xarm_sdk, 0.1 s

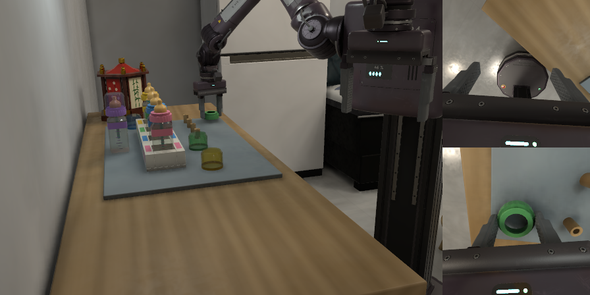R 39 -666 38, 0 0 -100, 91 -41 0, 55. L 501 103 230, 0 0 -100, 0 -100 0, 110. Base. Camera 1180 332 384, -73 -61 -30, -63 77 -3
right.set_servo_cartesian([39.2, -666.0, 37.7, -180.0, -0.3, 65.8])
right.set_gripper_position(427)
left.set_servo_cartesian([501.2, 103.4, 229.8, -179.9, 0.1, 0.0])
left.set_gripper_position(850)
base.move(0.0, 0.0, 0.0)

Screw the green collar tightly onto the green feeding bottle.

right.set_servo_cartesian([53.2, -664.6, 55.8, -179.9, -0.3, 75.8])
right.set_gripper_position(382)
left.set_servo_cartesian([501.4, 103.7, 229.7, -179.9, 0.1, 0.0])
